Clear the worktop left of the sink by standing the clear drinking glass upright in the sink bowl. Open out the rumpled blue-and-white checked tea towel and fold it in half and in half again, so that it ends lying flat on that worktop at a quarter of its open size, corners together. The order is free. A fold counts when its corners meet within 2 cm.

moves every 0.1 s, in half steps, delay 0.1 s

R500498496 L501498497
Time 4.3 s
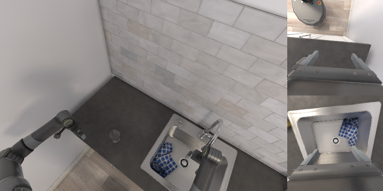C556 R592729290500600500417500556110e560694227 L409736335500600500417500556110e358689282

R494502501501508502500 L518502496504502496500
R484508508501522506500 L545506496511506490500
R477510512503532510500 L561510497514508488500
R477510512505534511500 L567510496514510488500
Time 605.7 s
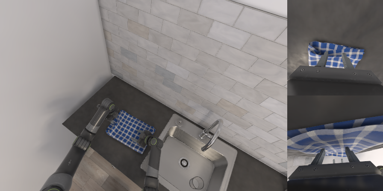C556 R501770345435561545444501417066e524734248 L461762370508600496540500592043e420733314

L497506486501482502500
L498506487501484502500
L497510490500488504500
L498512492501494506500
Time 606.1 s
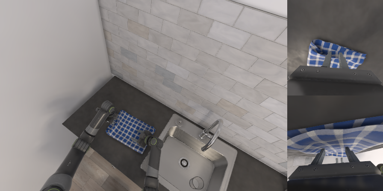C556 R501770345435561545444501417066e524734248 L460764367507600498527500596024e419736312

L502514495501498506500
L504512496503500505500
L504510496503500505500
L504510496
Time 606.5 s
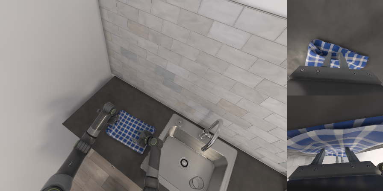C556 R501770345435561545444501417066e524734248 L461767367502600499525500597024e421738310

L504510496501500502500
L503510496502500504500
L503510496
L503510496
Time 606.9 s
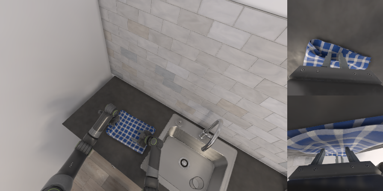C556 R501770345435561545444501417066e524734248 L462770367500600500525500597024e423739309

L502510495
L500508496500502500500
L496502500500508500497
L490500503500514500509
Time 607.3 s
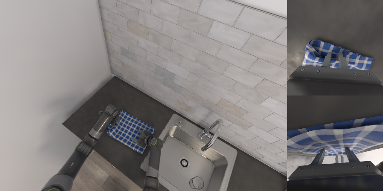C556 R501770345435561545444501417066e524734248 L462772366500600500527500596024e423740308

L488502504500516500500
L486502503500516500500
L484500503500516500500
L484502503501516502500
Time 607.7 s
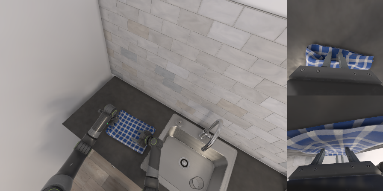C556 R501770345435561545444501417066e524734248 L460772367501600500538500592023e421740309

L484502503499518503500
L486502503498516501500
L490502503500510500500
hold
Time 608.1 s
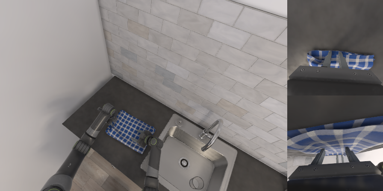C556 R501770345435561545444501417066e524734248 L457772369500600499549500587023e419739310

hold
hold
L497492499
L497482499
L501474497497498495500
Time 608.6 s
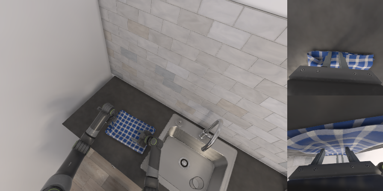C556 R501770345435561545444501417066e524734248 L456771369500600500550500587023e419739310

R501504493 L505468497493496486500
L506464499487496478500
L508464498485494474500
L505476497491496482500
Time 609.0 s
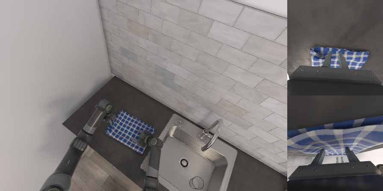C556 R501770345435561545444501417066e524734248 L457764369513599493548500588023e416735313

L503490496
hold
hold
R501492493 L512492510495492489496
R503478492 L521488525491484478492
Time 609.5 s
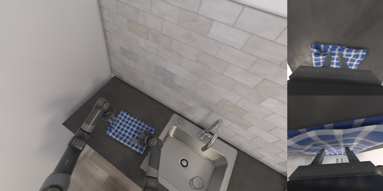C556 R501770345435561545444501417066e524734248 L458762369518598490547500588023e413733314

R507464492499504498500 L524486531489482474500
R513458487496508497500 L526486530489482474492
R523452480496512496500 L527486527491480473500
R533450477496516496500 L528488526492480475500
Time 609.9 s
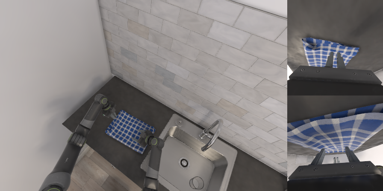C556 R503764344437563546441500419066e524736246 L463760376537592486535500594011e414727318

R540452478496520496500 L532494524494484474500
R546456480496522496500 L536500523495484471497
R554464478496524496500 L537504522497484470500
R563470478496526497500 L539504521497484470500
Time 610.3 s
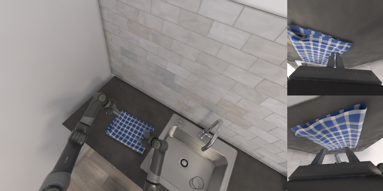C556 R512753340447567552430500429066e524740243 L470759382557581487522500598006e415723320

R570476479496528497500 L541504520497484470500
R572480478496528497500 L539504521497486470494
R570480479498528496500 L538504519497486470500
R565480482498526496500 L537502517496486473500
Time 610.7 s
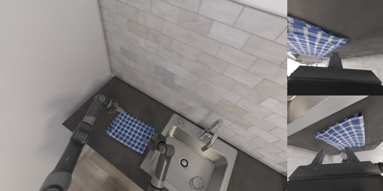C556 R527748336460569560416500445066e529743240 L479761388576565493510499599000e419722321

R539488488497516499500 L521500507498490483500
L505496497
hold
hold
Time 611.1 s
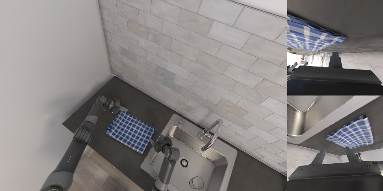C556 R536746333469571564410500457066e532744238 L484762392584554497503500600000e423719322

hold
hold
R498510519503496501491
R491524540503494501482
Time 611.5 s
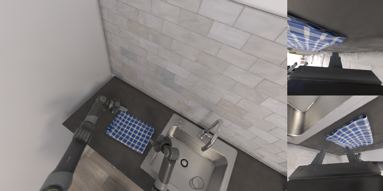C556 R536745334469571564410500456066e532744238 L484761392584554497503500600000e423719322

R488528548503494501500
R488528548503492501474
R488528548503492501500
R489528546503494501487
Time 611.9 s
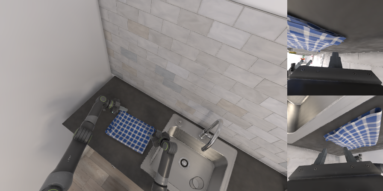C556 R533752344465569563413500451048e533738243 L484761392584554497503500600000e423719322

R489528541503494501500
R490528534503494501500
R492530524
R493530517
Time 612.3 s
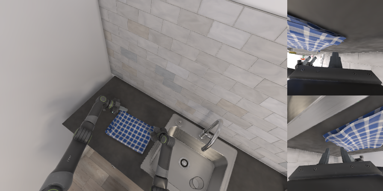C556 R531759354461568562415500447035e534730249 L484761392584554497503500600000e423719322

R492526511
R496522504
R497516499
R499514494
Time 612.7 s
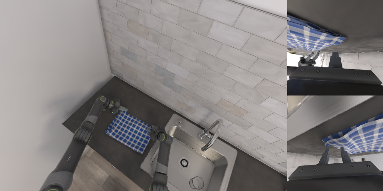C556 R529765358461568562415500447035e534725252 L484761392584554497503500600000e423719322

R498512492
R500512491
R505504491
R507498488
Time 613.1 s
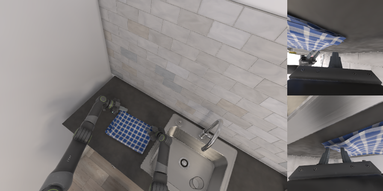C556 R529769359461568562415500447035e534724252 L484761392584554497503500600000e423719322

R508496485
R508498485
R505498488
hold
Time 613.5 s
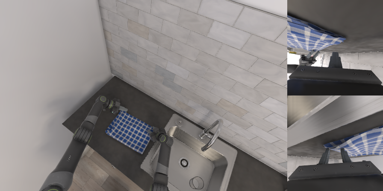C556 R531769357461568562415500447035e535726251 L484761392584554497503500600000e423719322

hold
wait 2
R498494492
R497494490
hold
